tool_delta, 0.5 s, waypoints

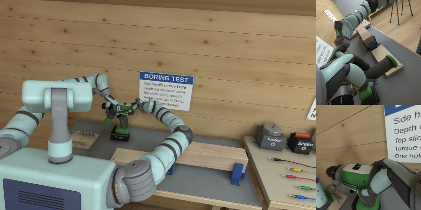R -151 559 1072, -85 52 5, 5 -1 100, 53, tips 14 9 104, 19 75 105, 5 74 105. L -231 551 983, -14 96 -23, -99 -13 6, 25, tips 12 -20 104, 17 -58 105, 4 -58 105. Base. Camera 776, 2 43 90, 100 -5 0

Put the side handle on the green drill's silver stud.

R496498500500499501485t500535490i498474496m499485497 L506499502491500498486t504472490i500520493m500509497 B500500500
